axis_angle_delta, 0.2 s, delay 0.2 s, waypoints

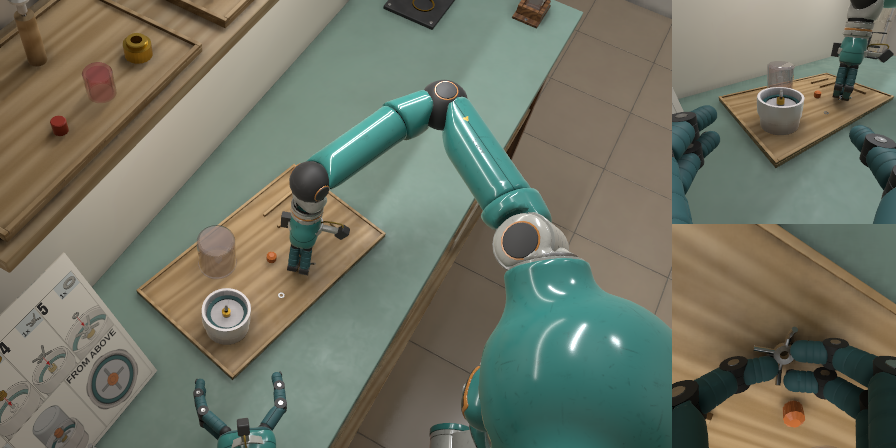R 469 -323 20, 0 6 -100, 10 99 6, 6, tips 0 -13 129, 12 13 131, -12 7 129. L 548 -8 116, 25 -96 -17, -97 -25 1, 108, tips 0 63 145, 12 -62 147, -12 -62 147. Base. Camera 460 494 1321, -3 -57 -82, -99 -7 9

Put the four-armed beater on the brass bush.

right position: -0.1 0.0 0.2; rotation: -0.51 -0.86 0.04 0.4; gripper: 0.0; thumb: 0.0 0.4 -0.2; index: 0.0 -0.7 -0.3; middle: 0.0 0.0 0.0
left position: 0.0 0.0 0.0; thumb: 0.0 -0.1 0.0; index: 0.0 -0.1 0.0; middle: 0.0 -0.1 0.0
base: 0.0 0.0 0.0
